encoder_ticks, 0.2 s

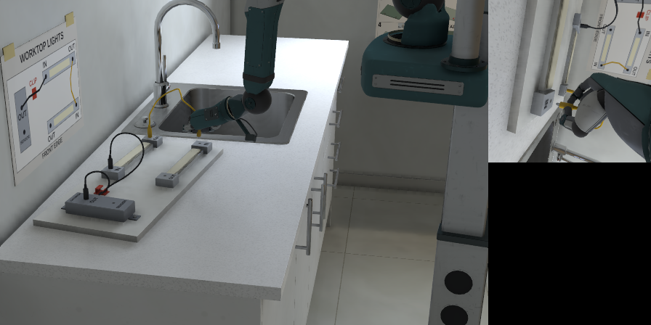R joints 11 76 100 -61 -63, 641 -139 72, 49 -64 -59, 82 56 6, 1, tips 18 35 106, 18 57 108, 6 45 62. Torso joints 935. Base. Camera -142 1762 818, 30 -88 -38, -95 -32 0
2175,2916,3185,1359,1329,1,18,35,106,18,57,108,6,45,62,935,0,0,2048

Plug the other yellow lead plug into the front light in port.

2177,2899,3186,1413,1362,0,19,43,102,20,49,104,6,46,62,935,0,0,2048
